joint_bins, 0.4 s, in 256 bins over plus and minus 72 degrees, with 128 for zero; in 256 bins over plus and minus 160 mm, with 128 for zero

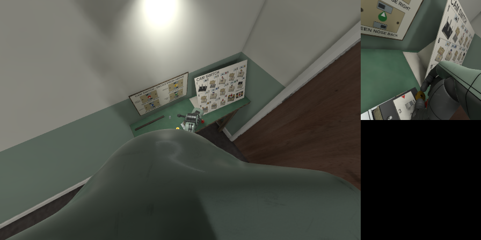R joints 26 -2 96 -11 -57 18, 522 -229 72, 2 -2 -100, 76 -65 3, 9, tips 22 36 129, 24 76 131, 8 52 89, -13 48 79. Torso joints 805. Camera 92 -14 965, 44 -10 -89, -22 -98 0

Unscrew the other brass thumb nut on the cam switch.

133 128 128 141 131 107 11 128 128 127 128 125 126 128 128 126 128 128 126 128
